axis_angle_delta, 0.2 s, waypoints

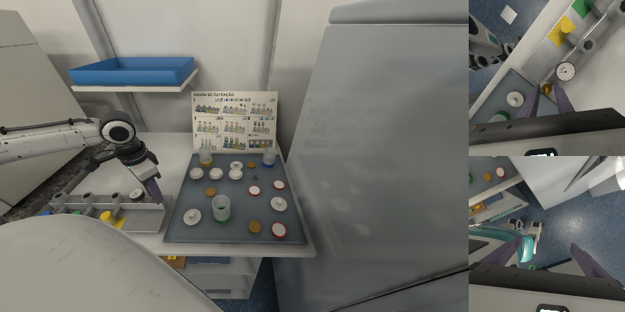R 161 -243 1179, 0 0 -100, 0 -100 0, 128. L 272 431 937, 0 0 -100, 16 99 0, 36. Base. Head 31 40. Camera 142 44 1373, 65 40 -64, 52 -85 0

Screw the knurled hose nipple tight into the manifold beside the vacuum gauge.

left position: 0.0 0.0 0.0; rotation: 0.00 0.00 1.00 23.7
base: 0.0 0.0 0.0
